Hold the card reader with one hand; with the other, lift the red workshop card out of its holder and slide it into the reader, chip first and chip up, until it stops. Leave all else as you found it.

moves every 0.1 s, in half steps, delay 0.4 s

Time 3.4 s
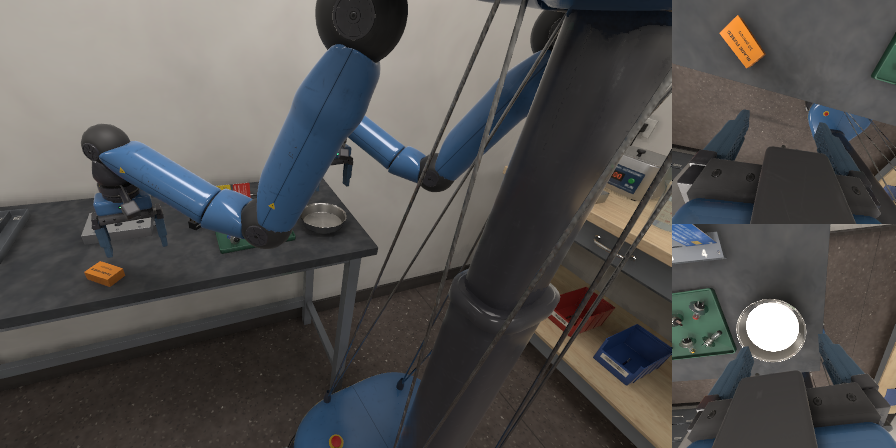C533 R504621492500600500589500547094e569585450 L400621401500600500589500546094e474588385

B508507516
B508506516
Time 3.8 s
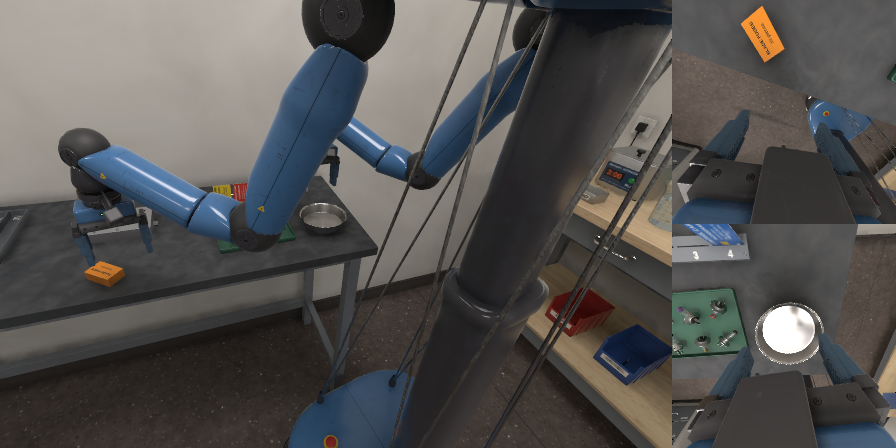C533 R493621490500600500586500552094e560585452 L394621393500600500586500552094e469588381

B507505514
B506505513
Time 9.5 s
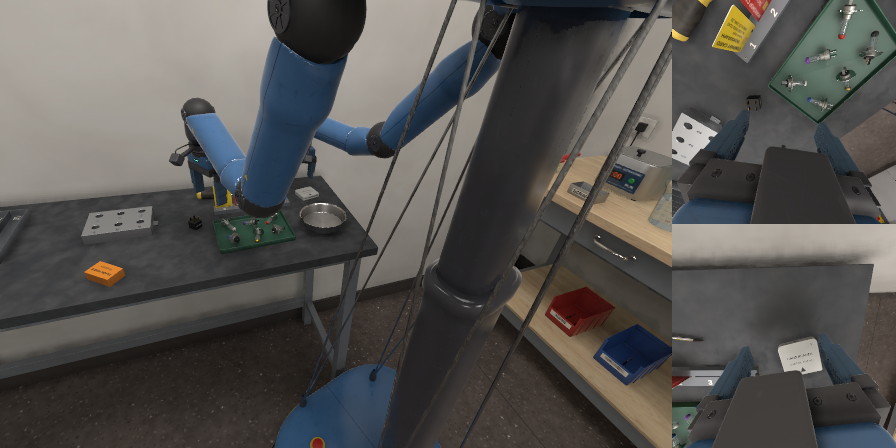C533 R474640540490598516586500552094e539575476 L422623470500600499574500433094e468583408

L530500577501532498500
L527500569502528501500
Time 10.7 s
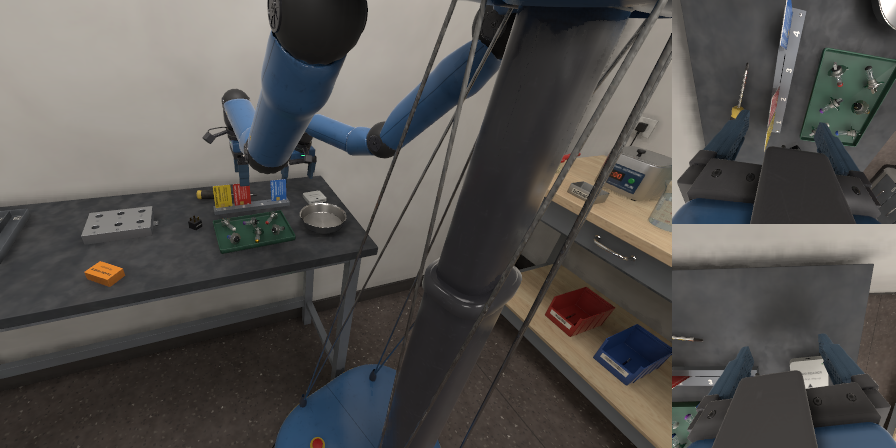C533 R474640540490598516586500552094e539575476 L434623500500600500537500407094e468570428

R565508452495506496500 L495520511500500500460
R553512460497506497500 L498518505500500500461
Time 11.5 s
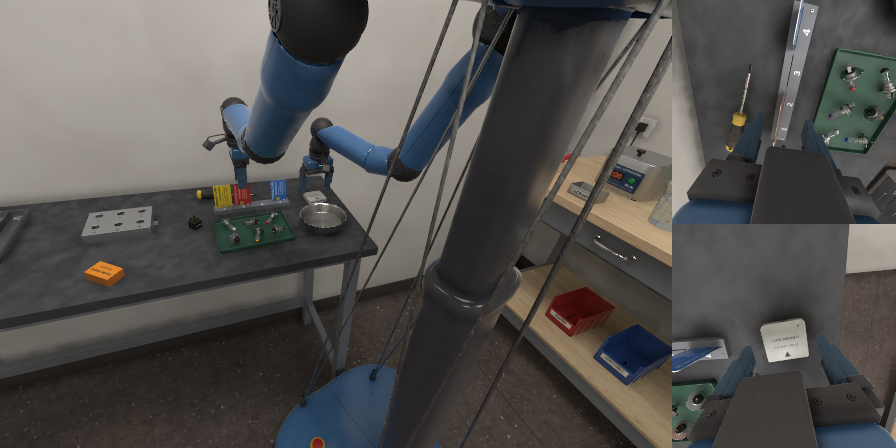C533 R492645528493599512589500546088e553586465 L432631504501600500537500407054e466566432

R500508500
R500502500 L501500498
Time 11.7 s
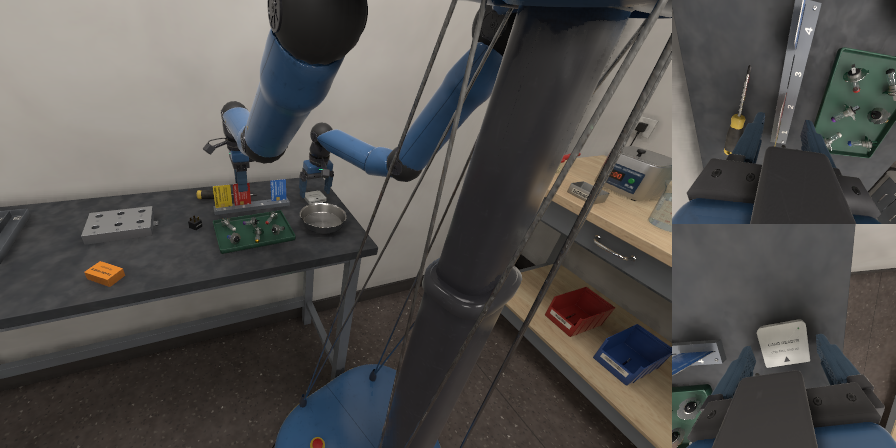C533 R491650528493599512589500546088e552586465 L432634504501600500537499407039e466566432

hold
hold
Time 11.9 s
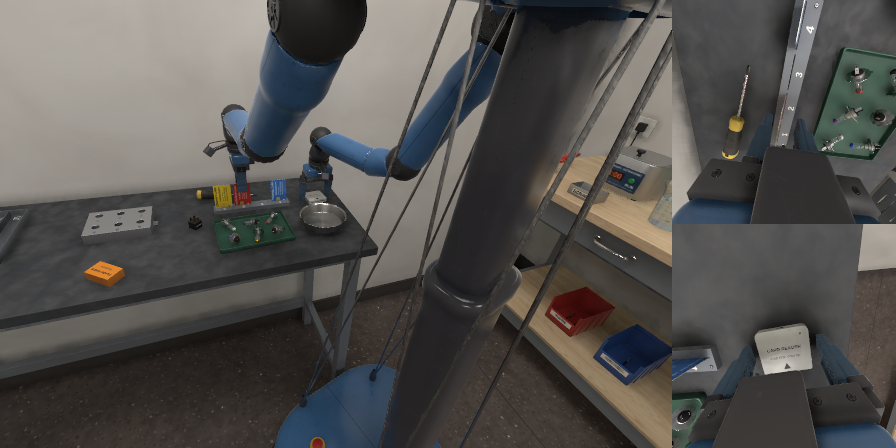C533 R491652528493599512589500546088e552586465 L432635504501600500537500407032e466566432

R500500500500500500460 L500500500500500500468
R500500500500500500460
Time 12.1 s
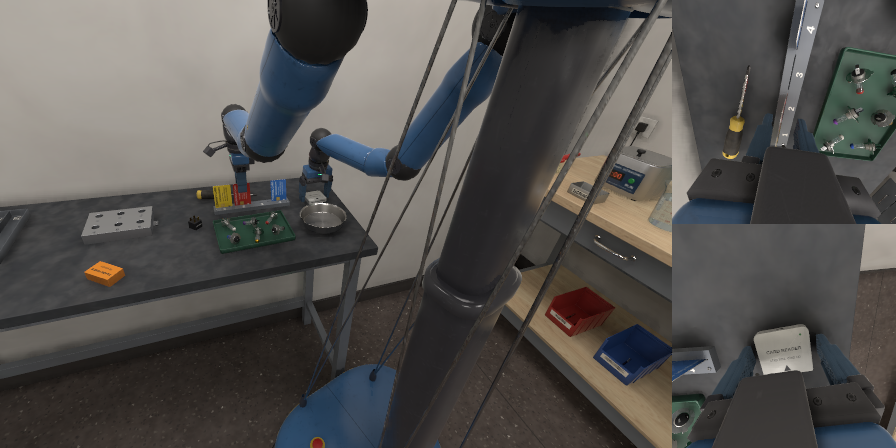C533 R491652528493599512589500546088e552586466 L432635504501600500537500407032e466566432

R500498500500500500460
hold
R501500498500500500460
R501500498500500500460
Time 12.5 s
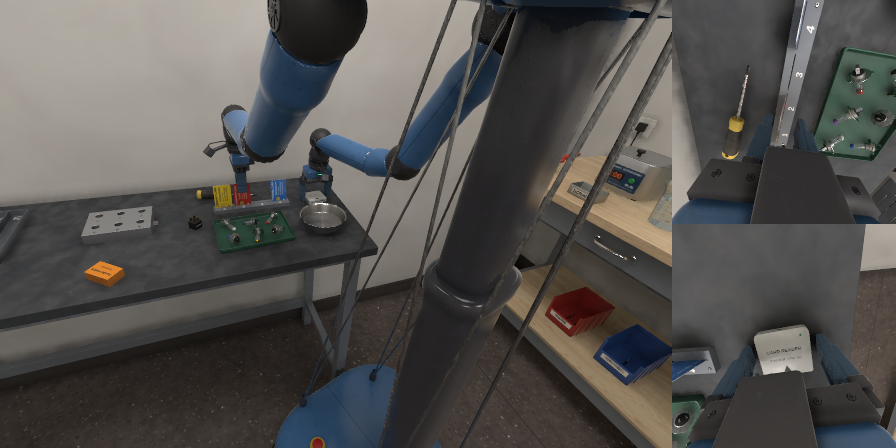C533 R491652529493599512589500546088e552586466 L432635504501600500537500407032e466566432

R501500498500500500490
R500500500500500500490
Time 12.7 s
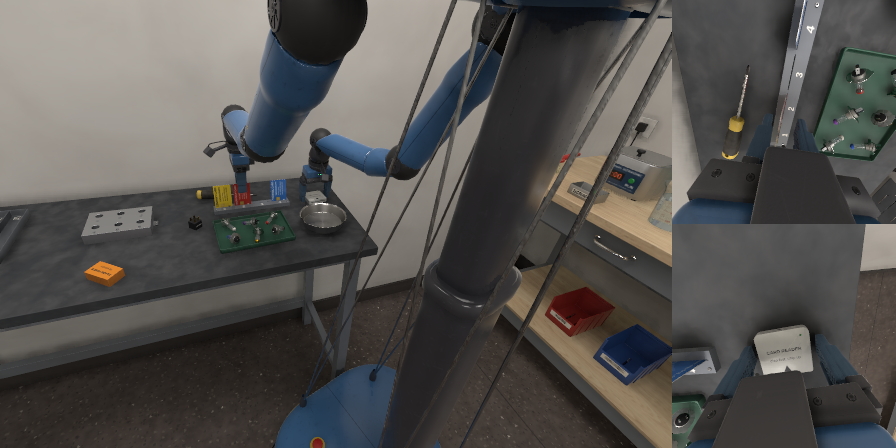C533 R491652529493599512589500546078e552586466 L432635504501600500537500407029e466566432

R500500500500500500490
hold
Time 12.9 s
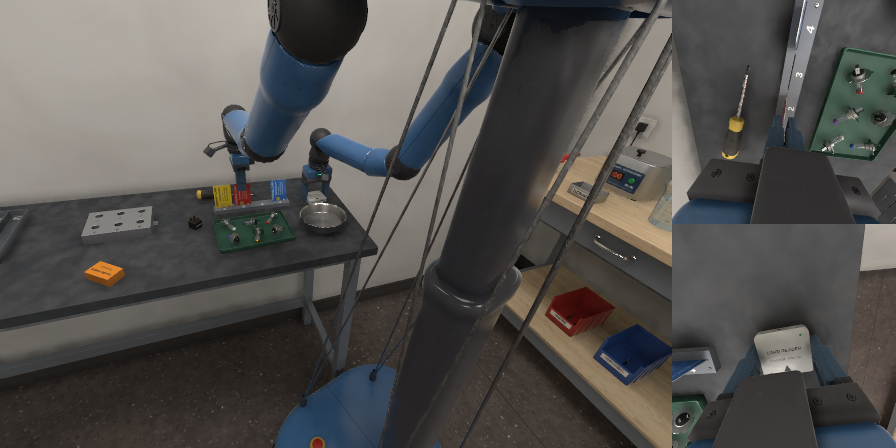C533 R491652528493599512589500546069e552586466 L432635504501600500537500407000e466566432

hold
hold
hold
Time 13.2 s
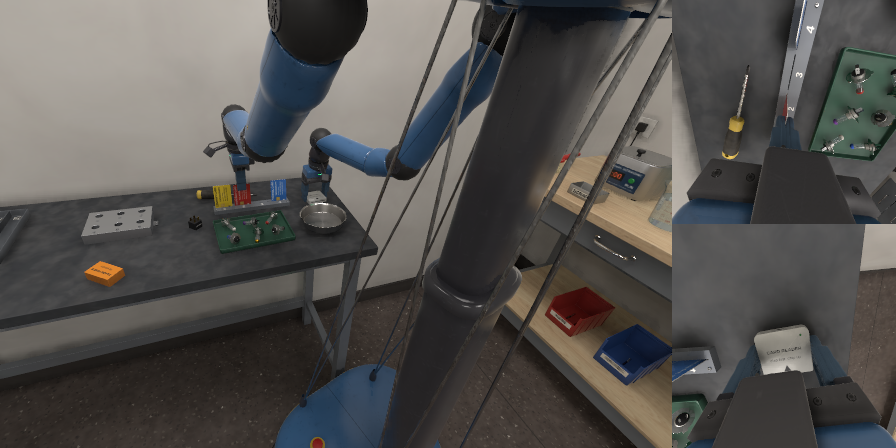C533 R491652528493599512589500546069e552586466 L432635504501600500537500407000e466566432

hold
R501490498 L500490500
R502478496 L501476498499502502500
R502460495 L501458498
R503446493499504502500 L501444498
R501446492498510504500 L501436498
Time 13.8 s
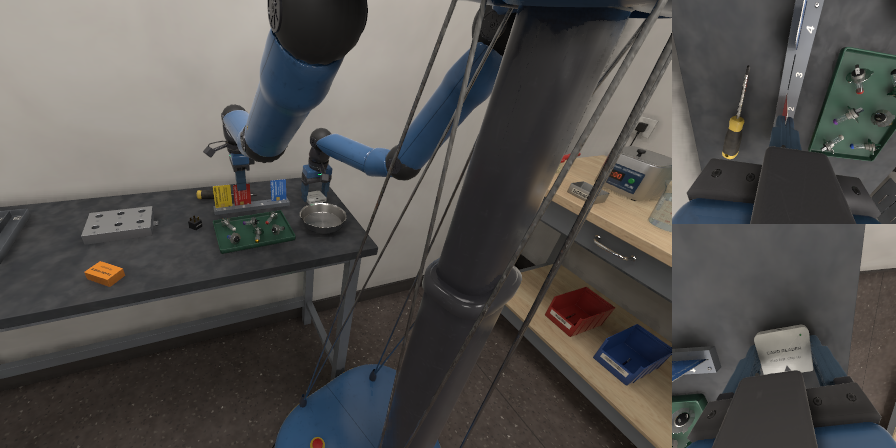C533 R491652528493599512589500546069e552586465 L432635504501600500537500407000e466566432

R497456492495514507500 L503438493
R492470492491520509500 L511452474501498498500
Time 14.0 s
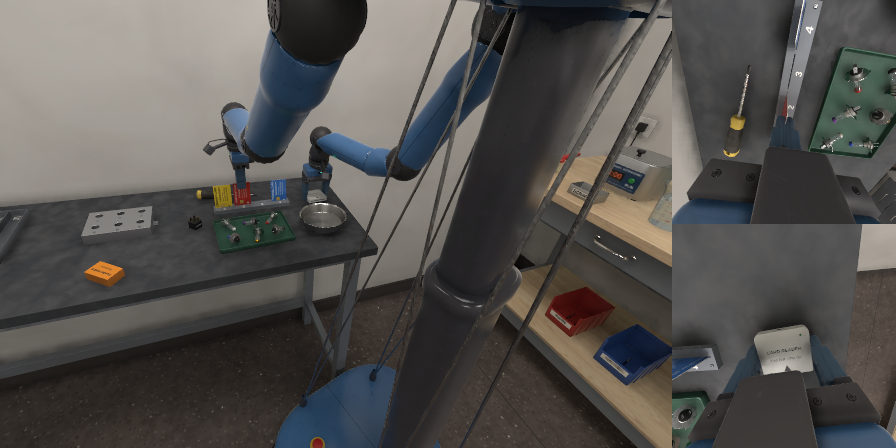C533 R491650528493599512589500546069e552586465 L432633504500600500537500407000e466566432

R489482495492526514500 L520468459501494494500
R487488494492528514500 L526484461501488487500
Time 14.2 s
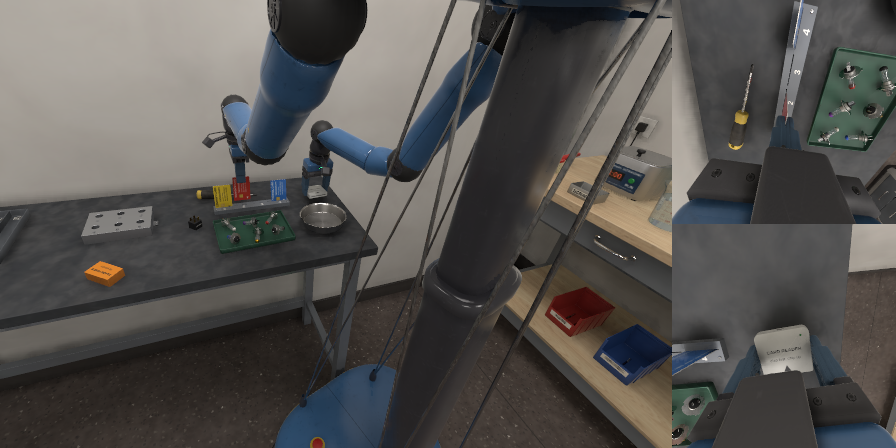C533 R492642527492599512590501544069e553587464 L432625504500600500537500407000e466567432

R487488494492530514500 L526496472501482483500
R486488496492530514500 L524500486501476478500
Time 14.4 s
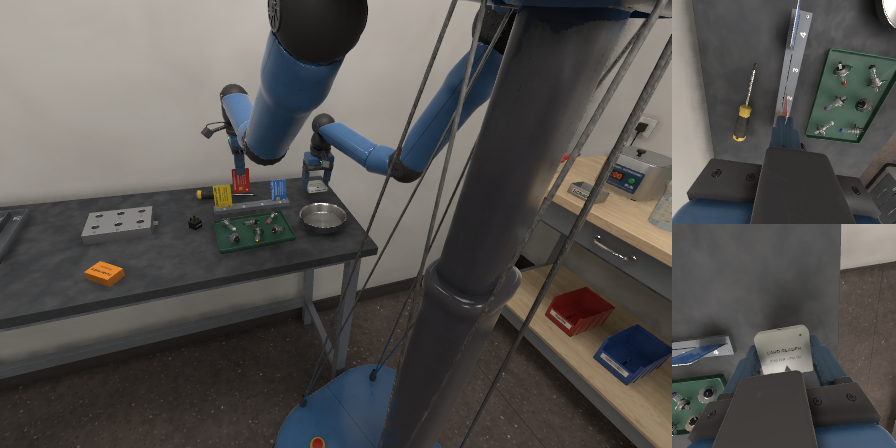C533 R491639526491599511591504541069e554587464 L432619503500600500537500407000e467567431

R489490495489528515500 L522500501501474474500
R488488497489528515500 L519500506501472474500
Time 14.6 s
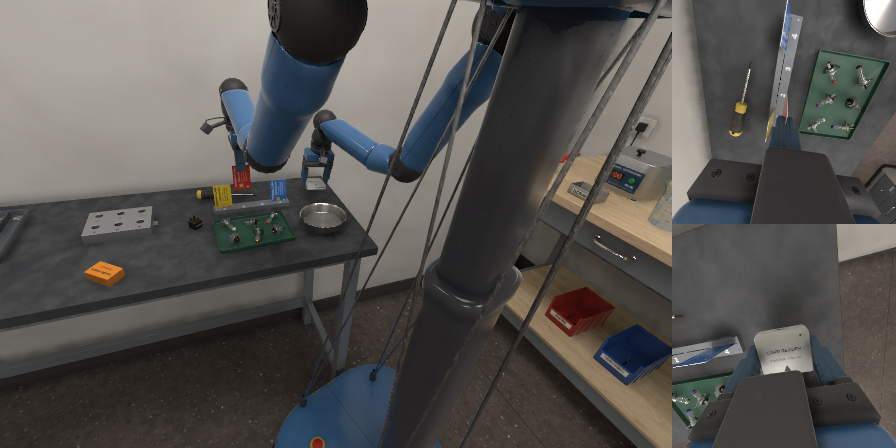C533 R490637526486599508595511528069e554587464 L435615498503600501540500408000e468572426

R488488497492528514500 L519498506502472475500
R486488496492528514500 L520496504502472475500
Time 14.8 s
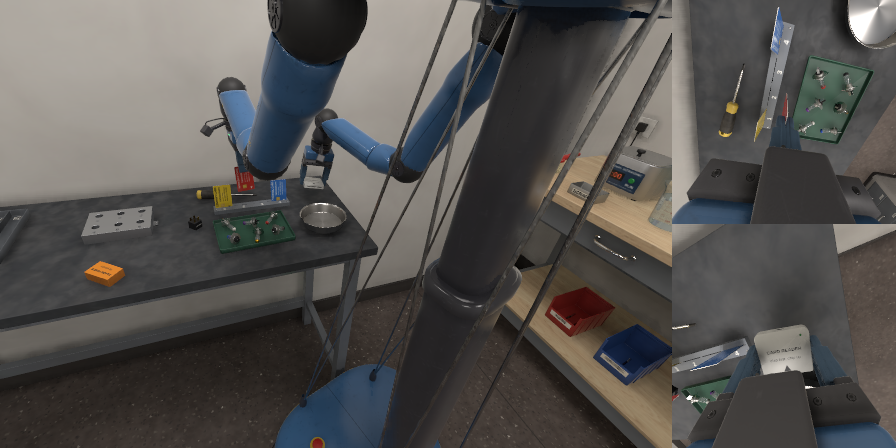C533 R489636525483598507597515519069e554587464 L437615495508600502545498411000e468573425

R487488494491530516500 L520496504502472475500
R489488495492530514500 L519498506503472473500
